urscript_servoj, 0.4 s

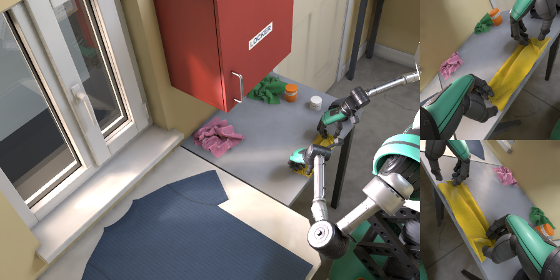R joints 48 53 -65 123 38 -64 41, 423 -93 795, -9 0 -100, 88 47 -8, 23, tips 15 28 124, 21 66 125, 4 66 125, -12 67 122, -28 69 109. L joints 34 53 -52 127 34 -68 40, 414 116 794, -8 -1 -100, -92 38 8, 22, tips 15 -28 125, 21 -65 125, 4 -66 125, -13 -66 122, -27 -68 110. Torso joints 233. Base. Camera -88 1105 2169, 48 -48 -73, -77 -63 -9
servoj([0.8423, 0.9228, -1.1420, 2.1509, 0.6710, -1.1137, 0.7110]) # right
rq_move(194) # right
set_thumb([0.015, 0.028, 0.124]) # right
set_index([0.021, 0.066, 0.125]) # right
set_middle([0.004, 0.066, 0.125]) # right
set_ring([-0.012, 0.067, 0.122]) # right
set_little([-0.028, 0.069, 0.109]) # right
servoj([0.6002, 0.9315, -0.9070, 2.2118, 0.5948, -1.1845, 0.7058]) # left
rq_move(195) # left
set_thumb([0.015, -0.028, 0.125]) # left
set_index([0.021, -0.065, 0.125]) # left
set_middle([0.004, -0.066, 0.125]) # left
set_ring([-0.013, -0.066, 0.122]) # left
set_little([-0.027, -0.068, 0.110]) # left
set_torso([0.233])
set_base([0.000, 0.000, 0.0000])

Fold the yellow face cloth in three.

servoj([0.8920, 0.9278, -1.1040, 2.1715, 0.7376, -1.1696, 0.6905]) # right
rq_move(161) # right
set_thumb([0.015, 0.020, 0.124]) # right
set_index([0.021, 0.074, 0.125]) # right
set_middle([0.004, 0.074, 0.125]) # right
set_ring([-0.012, 0.074, 0.122]) # right
set_little([-0.028, 0.076, 0.109]) # right
servoj([0.6516, 0.9372, -0.8673, 2.2268, 0.6738, -1.2382, 0.6829]) # left
rq_move(168) # left
set_thumb([0.015, -0.021, 0.124]) # left
set_index([0.021, -0.072, 0.125]) # left
set_middle([0.004, -0.073, 0.125]) # left
set_ring([-0.013, -0.073, 0.122]) # left
set_little([-0.027, -0.075, 0.110]) # left
